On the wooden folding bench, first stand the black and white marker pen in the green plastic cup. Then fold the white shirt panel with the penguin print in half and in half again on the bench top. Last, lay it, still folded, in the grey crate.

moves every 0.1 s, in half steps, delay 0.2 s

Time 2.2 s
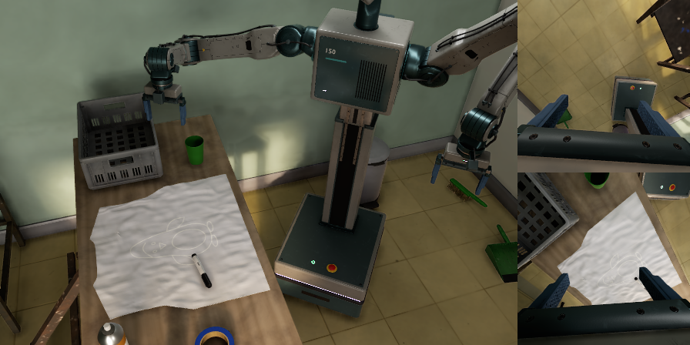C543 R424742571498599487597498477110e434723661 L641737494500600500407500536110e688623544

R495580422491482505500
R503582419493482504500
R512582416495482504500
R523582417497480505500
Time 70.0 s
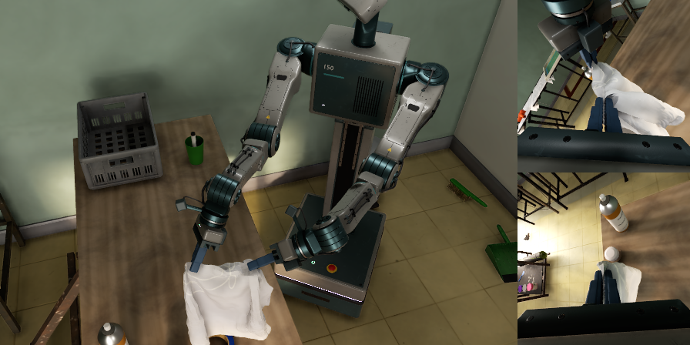C543 R461750430464579451471541587003e505732542 L497745430413549492535572560003e590738511

hold
hold
hold
R503498508 L503500508
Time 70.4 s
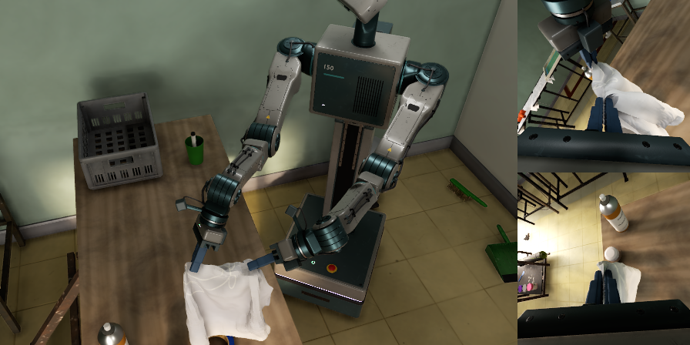C543 R461750430464579451471541587003e505732542 L497745430413549492535572560003e590738511

R502508518501500497500 L504510520502504499500
R503522533505500496500 L504522537503510497500
R501542552510502492500 L503542558504518492500
R503558571515502489500 L503558577505524490500
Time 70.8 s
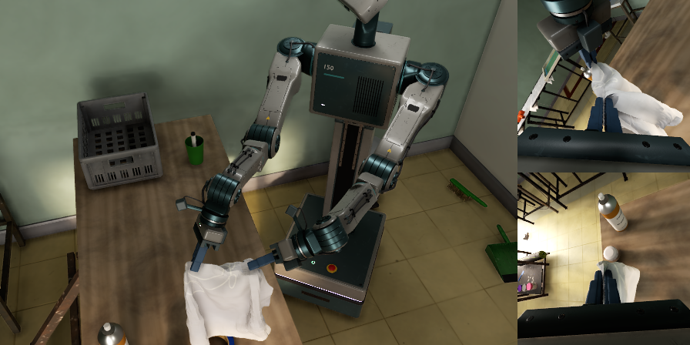C543 R461751432465580451472541587003e505733542 L497746431413549493536572559003e590739511

R504570581518502485500 L503570592509526489500
R504576587520502483500 L505576597511528488500
R504580587520502483500 L505580597511530488500
R503584585520502485500 L506584593509530489500
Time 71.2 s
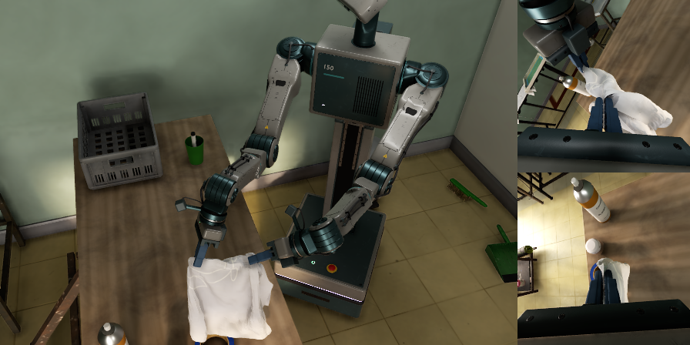C543 R461761444470586459475534591003e504746546 L497757444416554507548567557003e589748515

R504588581520502485500 L506590587509530489500
R504590577518502485500 L506594582511528488500
R504592575518502485500 L505596578511528488500
R505594572518502485500 L504596577511528488500
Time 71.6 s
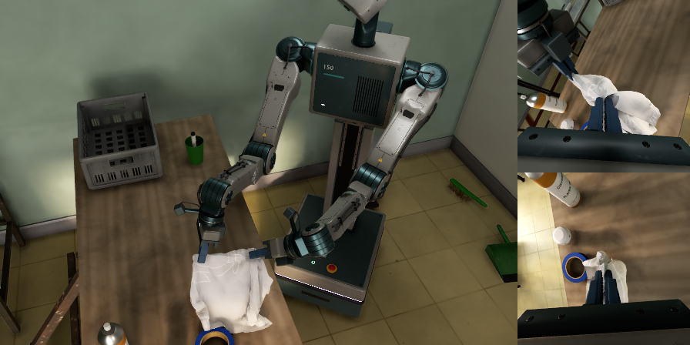C543 R461777458478593470479525594003e502760552 L497773460423559525562560550003e587758522

R503592573518502485500 L504594577514528491500
R504590575517502488500 L505594578515526493500
R505588578517502488500 L506592580515524493500
R506586580517502488500 L506588582515524493500
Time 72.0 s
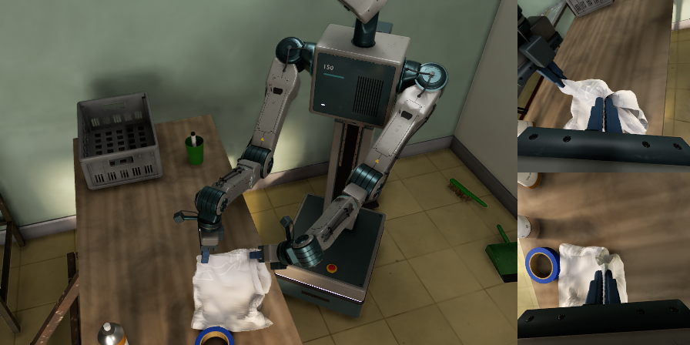C543 R461794471486597481482517597003e501771560 L497791474433561542574552543003e586762526

R504582581517502488500 L506584582515522493500
R505576578515502489500 L508580580513518496500
R505570572513500489500 L506572574509516497500
R504562564513500489500 L506564568508512497500
